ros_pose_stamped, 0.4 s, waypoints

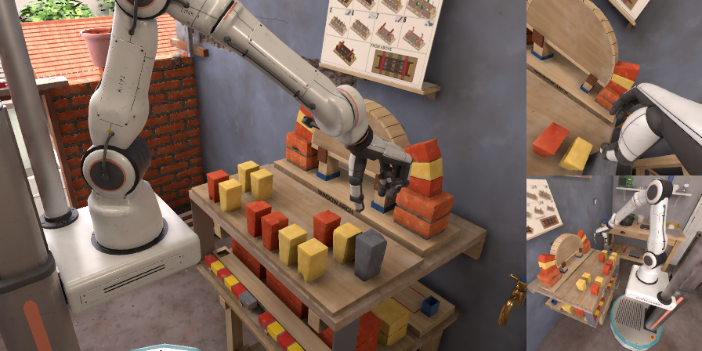R 568 -270 192, 6 -5 -100, 100 -2 6, 69, tips 21 21 177, 34 111 178, 9 112 178, -14 57 94, -30 56 84. Base. Camera -155 -823 709, 52 72 -46, 81 -58 -1
pose: {position: {x: 0.5681, y: -0.2697, z: 0.1916}, orientation: {x: 0.713, y: 0.700, z: 0.002, w: 0.040}}
gripper: {position: 0.0686}
thumb: {thumb_x: 0.0213, thumb_y: 0.0213, thumb_z: 0.1766}
index: {index_x: 0.0337, index_y: 0.1108, index_z: 0.1783}
middle: {middle_x: 0.0090, middle_y: 0.1115, middle_z: 0.1781}
ring: {ring_x: -0.0138, ring_y: 0.0569, ring_z: 0.0939}
little: {little_x: -0.0302, little_y: 0.0559, little_z: 0.0842}
base: {forward: 0.0000, left: 0.0000, turn_left: 0.000}

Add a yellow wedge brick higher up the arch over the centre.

pose: {position: {x: 0.5163, y: -0.2443, z: 0.1391}, orientation: {x: 0.706, y: 0.706, z: -0.042, w: 0.048}}
thumb: {thumb_x: 0.0214, thumb_y: 0.0206, thumb_z: 0.1766}
index: {index_x: 0.0336, index_y: 0.1115, index_z: 0.1783}
middle: {middle_x: 0.0090, middle_y: 0.1119, middle_z: 0.1781}
ring: {ring_x: -0.0138, ring_y: 0.0570, ring_z: 0.0937}
little: {little_x: -0.0298, little_y: 0.0559, little_z: 0.0842}
base: {forward: -0.0001, left: -0.0001, turn_left: 0.000}
